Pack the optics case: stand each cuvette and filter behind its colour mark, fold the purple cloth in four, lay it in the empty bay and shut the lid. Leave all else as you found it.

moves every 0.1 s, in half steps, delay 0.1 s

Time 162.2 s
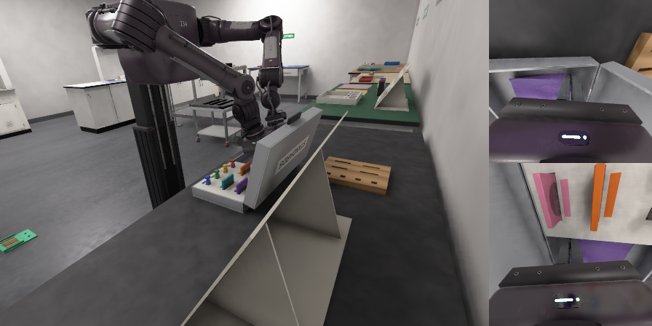C525 R515593435532595496419529551003e440484404 L530593458517595473581471448003e526482537

R500500502
hold
R499498504
hold
hold
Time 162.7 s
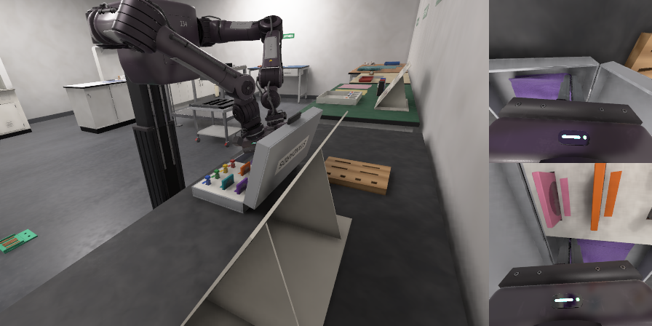C525 R515593435532595496419529551003e441484404 L530593458517595473581471448003e526482537

hold
R498498502500500500514 L498498502500500500514
hold
hold
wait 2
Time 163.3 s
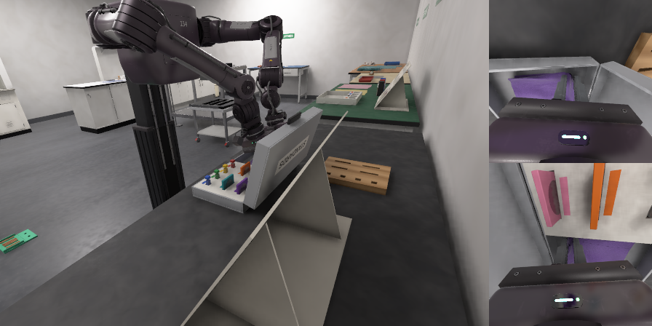C525 R515593435532595496419529551017e441484404 L530593458517595473581471448017e526482537

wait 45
R505496497498500498500 L502496498498500498500
R512488492495500493500 L511488494495500493500
R514488491494500491500 L516488491494500491500
R512498492495500493500 L512498492495500493500
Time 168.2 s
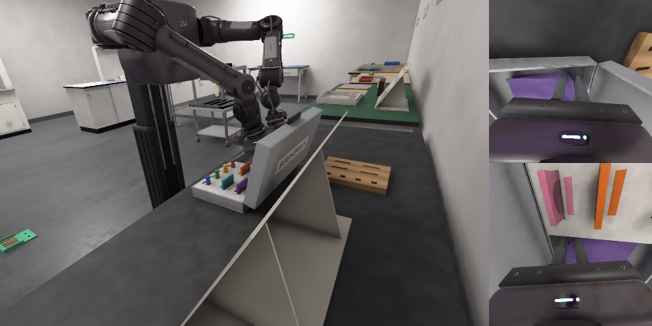C525 R517592434535593494420533551017e440484404 L531592457520594471580467449017e526481537

R505494497 L505494497
R495476503 L496476501e500482498
R489452506500498502500 L490454510502498500500
R484432507497494505500 L486436520505498503500
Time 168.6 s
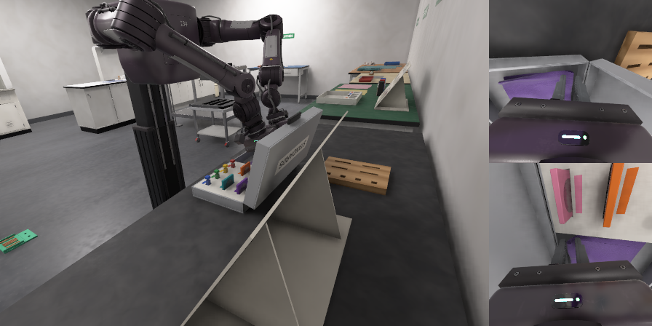C525 R518590434537593493421535550017e440483404 L532590456522593470579465450017e526480537

R482422509494486509500 L482428529509500506500
R480416508489478514500 L486428540513498505500
R480416506486472518500e507436514 L486430546515496505500e496452511
R483416505486470518500e507434518 L488432547517496506500
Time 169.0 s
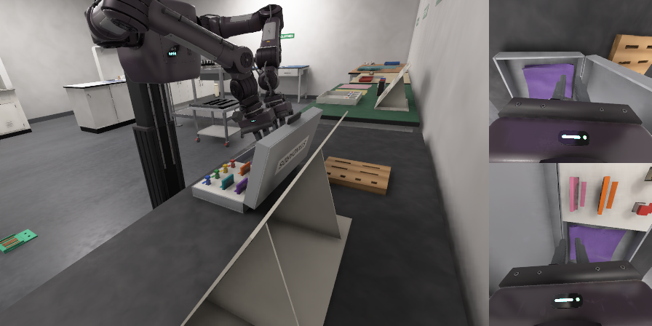C525 R514574435532595492414532540017e438472403 L529575462520595476580470448017e527470542

R484420499486470518540e506442520 L490436549519498508540
R491424492487470516540 L490440549517498508540
R496436489489468512540 L493452544513498507540
R502450488492466509540 L497468534509498506540
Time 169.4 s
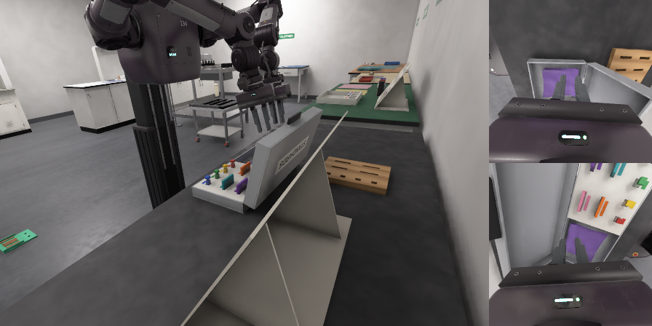C525 R512554434521597488403523513030e438457407 L527560474515598489583482447017e526459548

R505460487494466509540 L498478528507500507540
R508464483494466507540 L499482526505500507540
R510464482494464507540 L500484529505500507540
R512464480494464507539 L500482529505500507540
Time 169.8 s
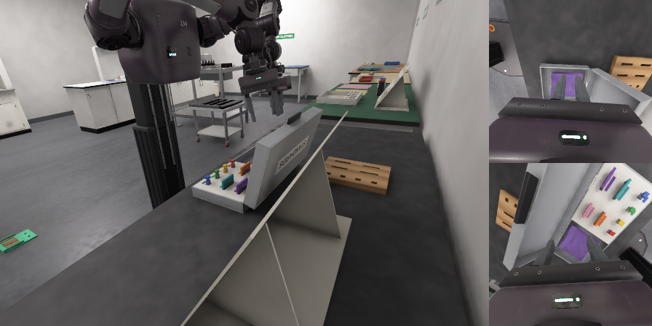C525 R513546431519598489402517489070e438453408 L527555479510599493584488447017e526457552

R512468480495466505500 L500482529505500507540
R515470478497466505500e507480518 L500484531507500507526
R517474479496464507500 L500484531507500507500
R519478479494464507500 L500484529505500507500
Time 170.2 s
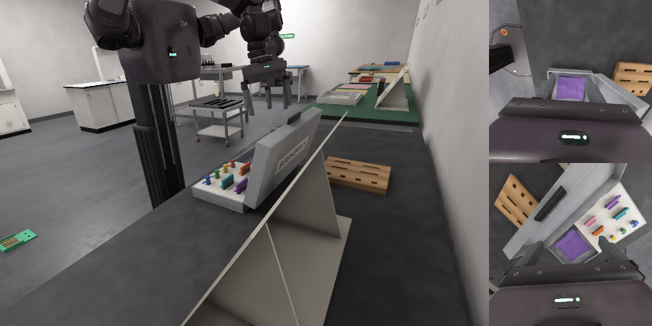C525 R516539426517598490408512462109e437448410 L528552486504600497584495446057e525456557

R521480476495464505500 L500486522503500507500
R526484473495464503500 L499490514
R531490470493466503500 L498494508
R535494470493464503500 L497496505
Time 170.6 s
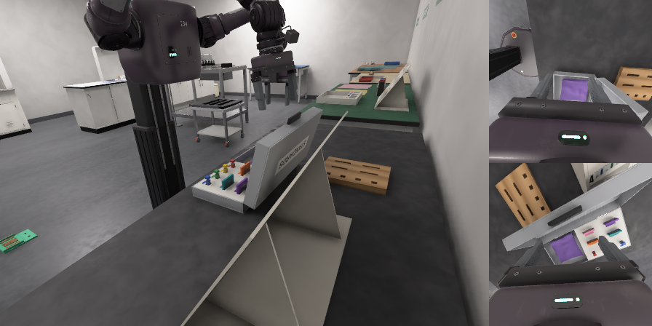C525 R522535421515599491422506438109e440445414 L528549491500600500584500446070e525455561

R534498472495466503500 L497496504
R532500474495470503500e532520521 L497496504
R524502480496476501500e528524514 L497496504
R513502486498484500500e519522508
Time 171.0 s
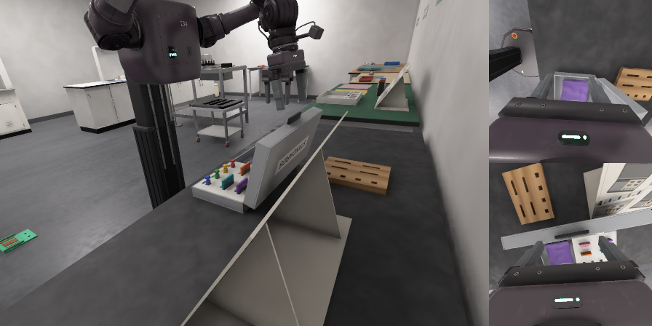C525 R530535415514599491440501420109e446447419 L528548492500600500584500446070e525455562

R506502493498492500500e513516507 L498496502
Re511510506
hold
hold
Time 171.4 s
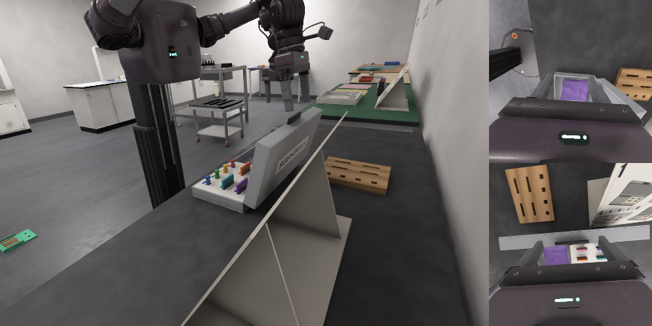C525 R533535413515598490446500416109e448449420 L528548492500600500584500446070e525455562

R496498499
hold
hold
R494498499
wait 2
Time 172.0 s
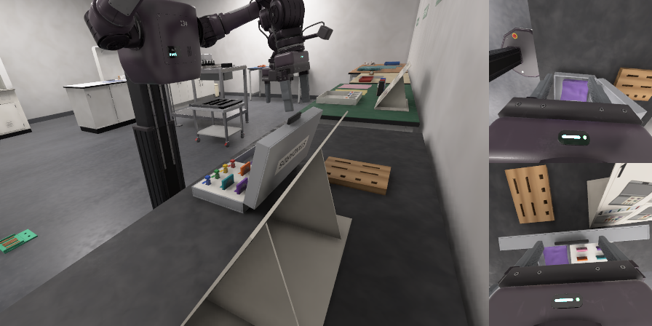C525 R532535412515598490446500416109e448449420 L529548492500600500584500446070e525455562

hold
R494508501
R489518502
R487530505
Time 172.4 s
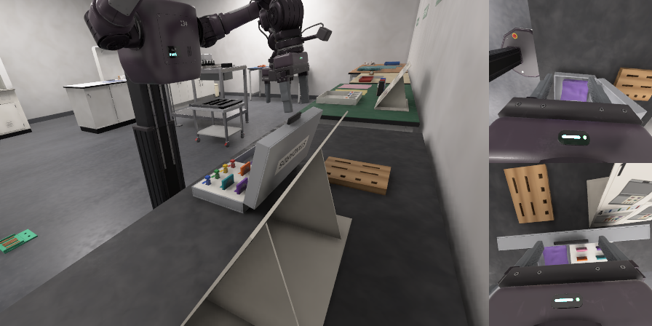C525 R532537412515598490446500416109e447449419 L529548492500600500584500446070e525455562

R484536507
R487532503
R491522502
R493510503
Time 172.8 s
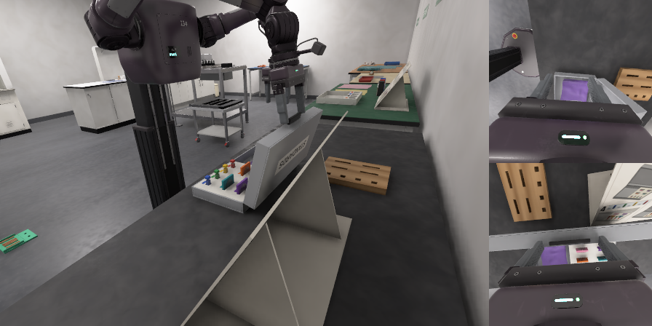C525 R530544413515598490446500416109e447452417 L528548492500600500584500446070e525455562

hold
hold
R498498500502500500460
R496498499502500500460
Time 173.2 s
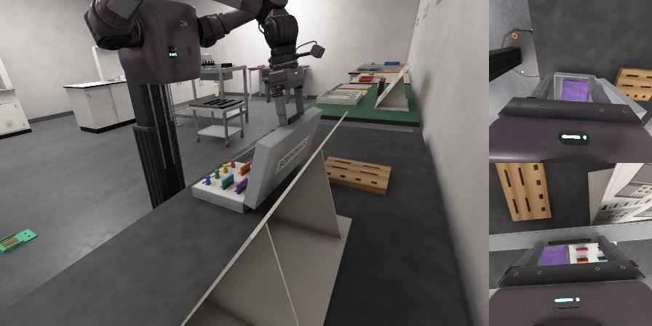C525 R530544414515598491446500416109e447453416 L528548492500600500584500446070e525455562

R496498499500500500460
hold
R498498502500500500460
R496498501500500500460
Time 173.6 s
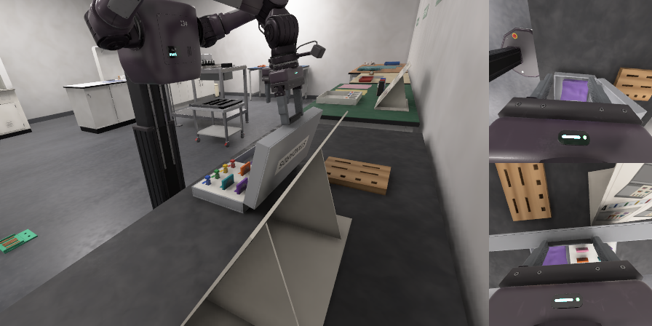C525 R530544414515599491446500416080e447453416 L529548492500600500584500446070e525455562

R494500499500500500460
R494500499500500500490
R496500499500500500490
R496500499500500500490
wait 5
R485496505
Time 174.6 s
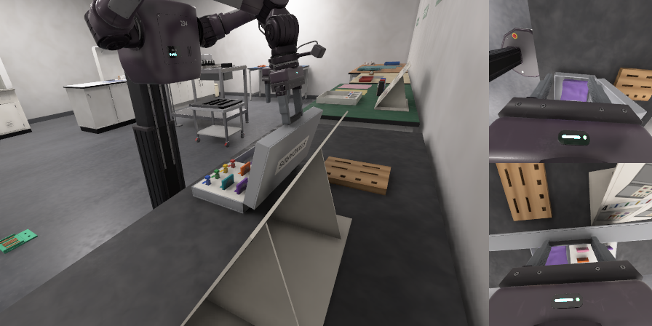C525 R530544414515599491446500416080e447453416 L529548492500600500584500446070e525455562

R473492513
R452488525498500498500
R433488537
R424494544
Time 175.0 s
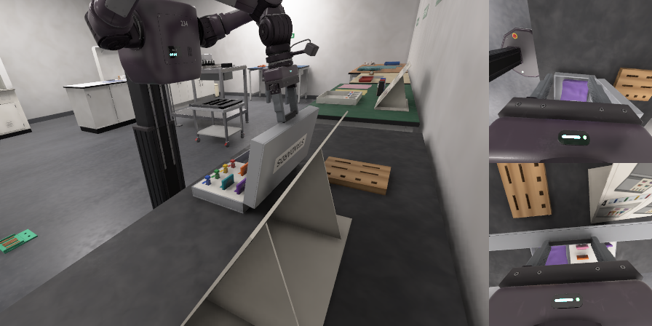C525 R523543418516598490446500416080e440449411 L529548492500600500584500446070e525455562

R421502545500500500500e464488476
R421512545e466492479
R421520545500500500500e471500480
R426528544e478508479
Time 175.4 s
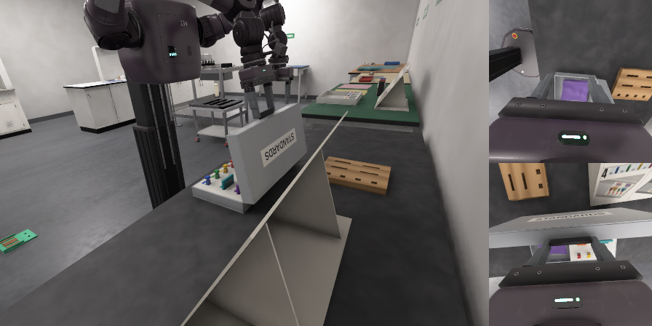C525 R509543427517598489446500416080e433447407 L528548492500600500584500446070e525455562

R428536541500500500500e487512485
R431544539500500498500e494516489 L496500499
R436552536500500498500
R440560533
